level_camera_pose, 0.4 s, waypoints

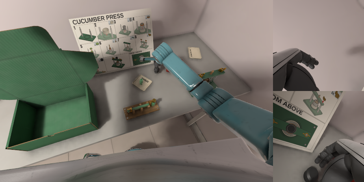R 125 528 493, 0 100 0, 29 0 96, 49, tips 15 15 125, 21 78 126, 4 79 125. L -124 -41 443, 5 90 43, -11 44 -89, 96, tips 15 12 123, 21 -106 124, 4 -106 125. Base. Camera 560, 0 85 52, 100 0 0
R531632373500600500529500596049t500500500i500500500m500500500 L469490361505590543489544411096t500500500i500500500m500500500 B500500500

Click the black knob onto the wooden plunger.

R531635373500600500529500596047t500502500i500499500m500498500
